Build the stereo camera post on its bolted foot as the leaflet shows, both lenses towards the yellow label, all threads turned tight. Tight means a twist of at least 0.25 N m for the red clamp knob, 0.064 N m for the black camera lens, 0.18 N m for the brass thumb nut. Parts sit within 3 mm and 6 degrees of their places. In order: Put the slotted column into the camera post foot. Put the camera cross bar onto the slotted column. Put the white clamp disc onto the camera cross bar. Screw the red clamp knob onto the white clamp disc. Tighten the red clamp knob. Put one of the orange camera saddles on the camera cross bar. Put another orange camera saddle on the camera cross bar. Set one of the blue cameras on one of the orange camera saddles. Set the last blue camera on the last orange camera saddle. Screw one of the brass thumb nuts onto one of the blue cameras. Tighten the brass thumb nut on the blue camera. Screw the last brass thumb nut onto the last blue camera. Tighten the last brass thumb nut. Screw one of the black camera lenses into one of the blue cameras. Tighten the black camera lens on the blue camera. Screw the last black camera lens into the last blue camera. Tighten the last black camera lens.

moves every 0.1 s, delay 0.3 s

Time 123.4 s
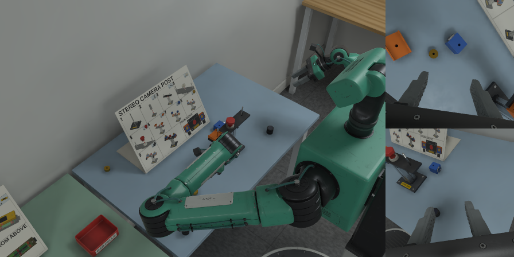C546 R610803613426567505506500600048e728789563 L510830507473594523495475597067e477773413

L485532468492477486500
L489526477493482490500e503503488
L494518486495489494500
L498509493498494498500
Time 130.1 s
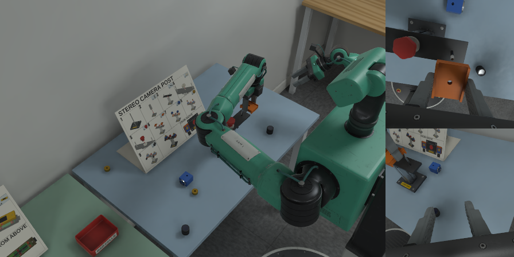C546 R610804613426567505506500600048e728789563 L557810581501600500565499576048e517759498

L496505501
L499505499
L500505499
L500505499
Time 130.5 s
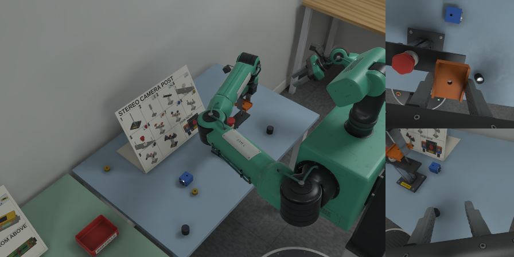C546 R610804613426567505506500600048e728789563 L553812585500600501565499576048e518759498

L500504498
L500502498
hold
hold
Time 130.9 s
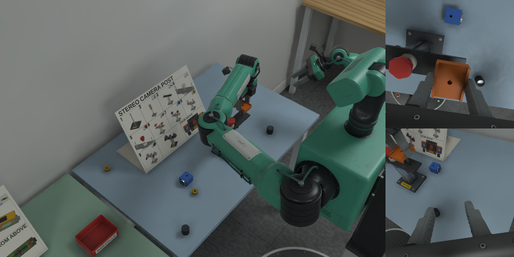C546 R610804613426567505506500600048e728789563 L553815585500600501565499576048e518760498

L501506498501500501500
L501514498502500503500
L501517498503500504500
L501515498503500503500
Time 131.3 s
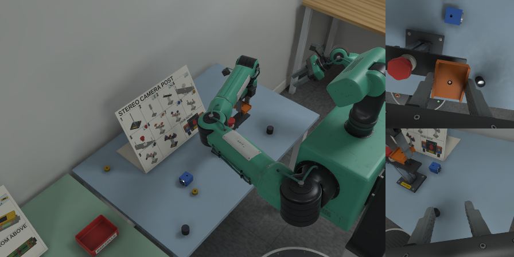C546 R610804613426567505506500600048e728789563 L553815585500600501565499576048e518761498

L500513498502500502500
L500509498
L501505498
L500502498
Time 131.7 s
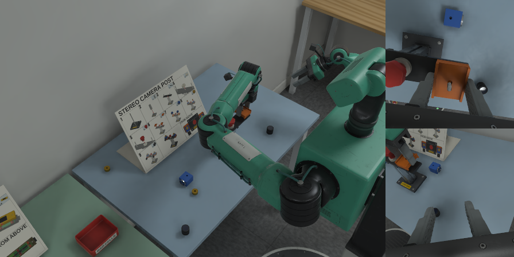C546 R610804613426567505506500600048e728789563 L553823585495600505565500576048e518764497

L499501499
L499500500
L499499500500500499500
L499500499499500498500
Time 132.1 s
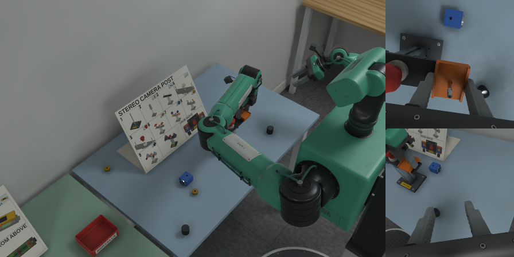C546 R610804613426567505506500600048e728789563 L553825585495600505565500576048e518765497

L499502499498500497500
L499503499497500496500
hold
L500500499
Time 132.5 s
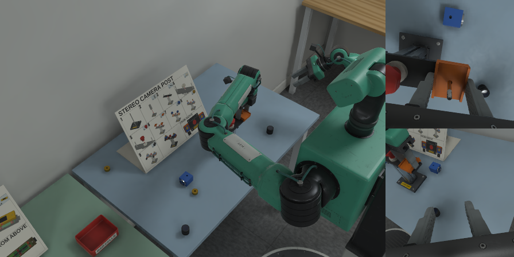C546 R610804613426567505506500600048e728789563 L553826585497600503565499576048e519766498

hold
hold
R493495498500498499510 L500500499500500500515
R484490497500496499500
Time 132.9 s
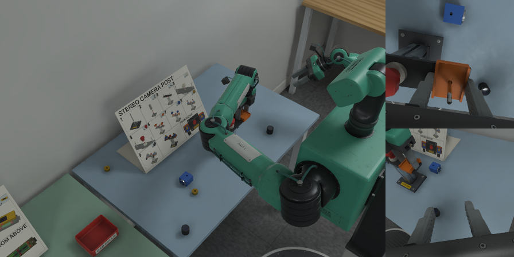C546 R610803613426567505506500600048e728789563 L553827585500600501565499576048e520766498

R471486495500492499500
R463485493500490498500 L501498498
R470488495500492498500 L501496498
R480494495500494499500 L500495498
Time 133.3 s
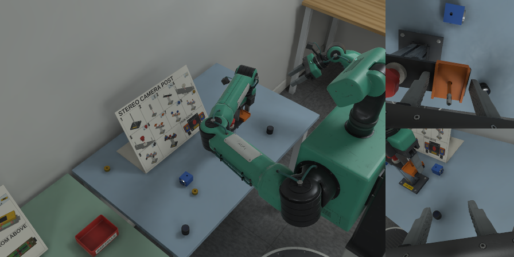C546 R602800612427568499499500600058e725782572 L553827585500600500565500576063e520766498

R485497495500495500500e489466519 L501495498
R487497497501496500500e488479515 L501495498
R486497498501497499500e484501512 L500495498
R485497497500496499500e481523509 L500495499
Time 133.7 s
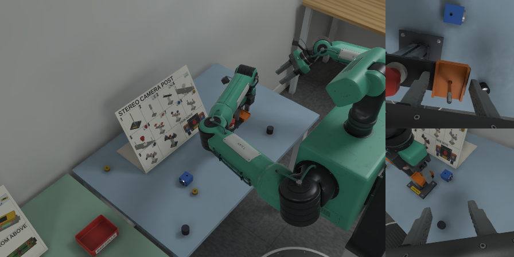C546 R592798610429570492488500599058e719764585 L553826585500600500565500576063e519766498

R478500496500494499500e468548508 L500488499
R465505494500491498500e451560511 L500479499
R456510492501489498500 L498473496
R453515492502487497500 L495472491502501500500
